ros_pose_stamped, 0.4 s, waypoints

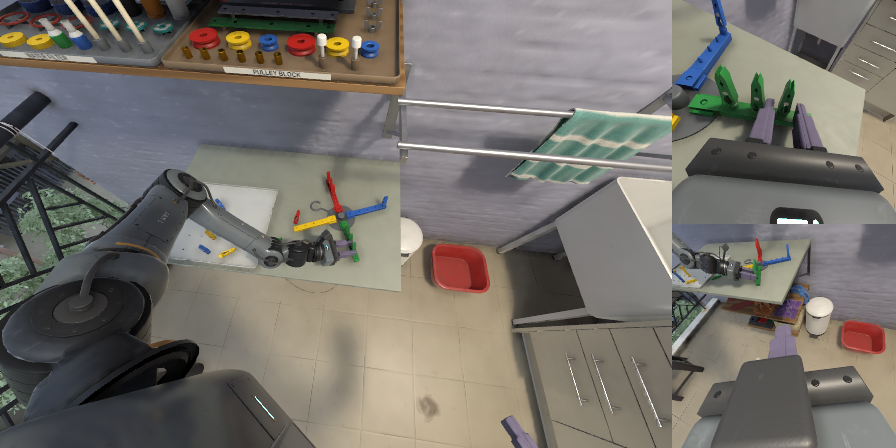R 310 -327 229, 49 76 -43, 84 -55 0, 0. L 469 185 35, 74 -51 -44, -56 -83 1, 28. Base. Camera 209 40 807, 35 29 -89, 63 -77 0
right_pose: {position: {x: 0.3097, y: -0.3267, z: 0.2290}, orientation: {x: -0.744, y: -0.402, z: -0.469, w: 0.255}}
right_gripper: {position: 0.0000}
left_pose: {position: {x: 0.4692, y: 0.1850, z: 0.0353}, orientation: {x: 0.813, y: -0.245, z: 0.503, w: 0.159}}
left_gripper: {position: 0.0283}
base: {forward: 0.0000, left: 0.0000, turn_left: 0.000}

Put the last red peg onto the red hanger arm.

right_pose: {position: {x: 0.3094, y: -0.3270, z: 0.2290}, orientation: {x: -0.746, y: -0.402, z: -0.467, w: 0.253}}
left_pose: {position: {x: 0.4552, y: 0.2042, z: 0.0464}, orientation: {x: 0.829, y: -0.230, z: 0.480, w: 0.171}}
base: {forward: 0.0001, left: 0.0001, turn_left: 0.000}
